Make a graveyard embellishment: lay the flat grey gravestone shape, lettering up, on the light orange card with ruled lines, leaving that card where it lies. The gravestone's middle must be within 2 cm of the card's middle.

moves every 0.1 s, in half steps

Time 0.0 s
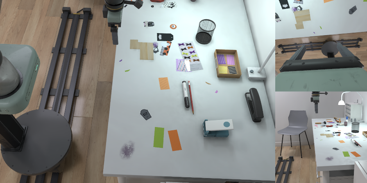C558 R485707445500600500496500400110e406616415

R500500500500500500490
R507506487497492497500
R516516468495482491480
R527528450492470486500
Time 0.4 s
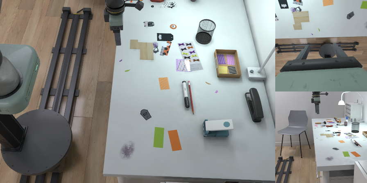C558 R487710441505600497506497400082e406616414

R533534436488460481483
R539542428486456480500
R542548422488456478482
R545552419486456477500
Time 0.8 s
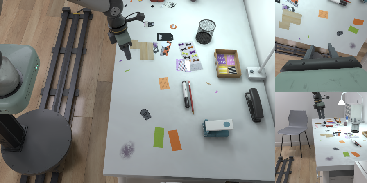C558 R496719424522597493537485408047e407616411

R543552421486456477483
R542554425488456478500
R540558426486456480482
R540562429485454478500
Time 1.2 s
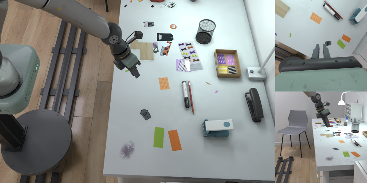C558 R506732408540592494562468428012e413619404

R539566433486454477488
R536570436486456477500
R533574441488456478500
R531574451488456478500
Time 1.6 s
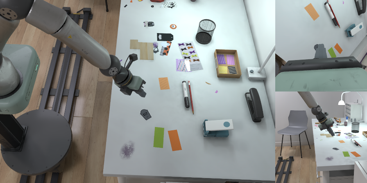C558 R513746396554584500575453453000e423627395

R525572460486456477500
R518560475486460480500
R510546485491468484500
R506530492495480489500
